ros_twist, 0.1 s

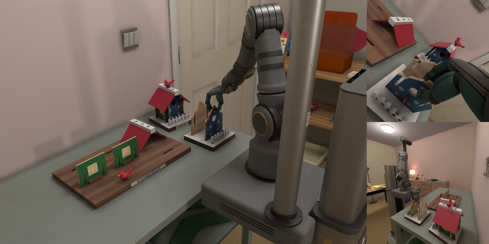R 411 -194 136, 3 4 -100, 100 6 3, 17, tips 13 25 104, 18 54 105, 3 54 104. Base. Camera -310 777 688, 60 -66 -45, -75 -66 -3

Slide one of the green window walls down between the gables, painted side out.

twist: {linear: {x: 0.001, y: -0.004, z: 0.003}, angular: {x: 0.00, y: 0.00, z: 0.00}}
gripper: {position: 0.021}
thumb: {thumb_x: 0.000, thumb_y: -0.014, thumb_z: 0.001}
index: {index_x: 0.000, index_y: 0.013, index_z: -0.001}
middle: {middle_x: 0.000, middle_y: 0.000, middle_z: 0.000}
cmd_vel: {linear: {x: 0.000, y: 0.000}, angular: {z: 0.00}}
